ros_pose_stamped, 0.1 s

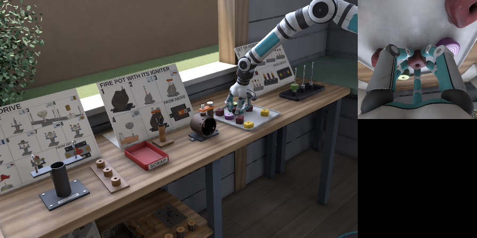R 772 -63 28, 24 -2 -97, 95 22 23, 39, tips 0 -27 146, 26 -9 147, 17 23 146, -16 22 147, -26 -8 147. Base. Camera 47 1325 665, 57 -72 -40, -80 -59 -7
pose: {position: {x: 0.7723, y: -0.0632, z: 0.0281}, orientation: {x: 0.621, y: 0.774, z: 0.066, w: 0.103}}
gripper: {position: 0.0389}
thumb: {thumb_x: 0.0000, thumb_y: -0.0271, thumb_z: 0.1464}
index: {index_x: 0.0255, index_y: -0.0085, index_z: 0.1467}
middle: {middle_x: 0.0165, middle_y: 0.0228, middle_z: 0.1464}
ring: {ring_x: -0.0160, ring_y: 0.0219, ring_z: 0.1468}
little: {little_x: -0.0257, little_y: -0.0085, little_z: 0.1468}
base: {forward: 0.0000, left: 0.0000, turn_left: 0.000}

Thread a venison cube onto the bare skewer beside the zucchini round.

pose: {position: {x: 0.7724, y: -0.0633, z: 0.0284}, orientation: {x: 0.621, y: 0.774, z: 0.066, w: 0.103}}
gripper: {position: 0.0201}
thumb: {thumb_x: 0.0000, thumb_y: -0.0224, thumb_z: 0.1465}
index: {index_x: 0.0202, index_y: -0.0070, index_z: 0.1467}
middle: {middle_x: 0.0136, middle_y: 0.0191, middle_z: 0.1465}
ring: {ring_x: -0.0131, ring_y: 0.0181, ring_z: 0.1464}
little: {little_x: -0.0183, little_y: -0.0064, little_z: 0.1467}
base: {forward: 0.0001, left: 0.0000, turn_left: 0.000}
